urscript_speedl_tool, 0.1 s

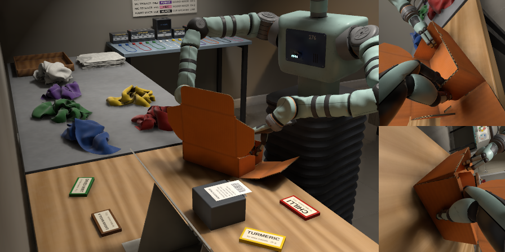R 14 654 1473, -26 91 -34, 78 -1 -63, 3, tips 11 46 102, 17 62 105, 4 62 105. L 216 629 1332, -16 96 -21, 88 4 -47, 0, tips 12 -32 104, 21 -41 105, 3 -45 105. Base. Camera 686, -1 37 93, 100 2 0

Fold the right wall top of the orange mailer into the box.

speedl(in_tool([0.000, 0.000, 0.000, 0.00, 0.00, 0.00]), a=5) # right
rq_move(255) # right
set_thumb([0.000, 0.000, 0.000]) # right
set_index([0.000, 0.000, 0.000]) # right
set_middle([0.000, 0.000, 0.000]) # right
speedl(in_tool([0.001, -0.019, 0.010, 0.01, -0.01, 0.34]), a=5) # left
rq_move(255) # left
set_thumb([0.011, -0.002, -0.002]) # left
set_index([0.000, 0.000, 0.000]) # left
set_middle([0.000, 0.000, 0.000]) # left
set_base([0.000, 0.000, 0.00])
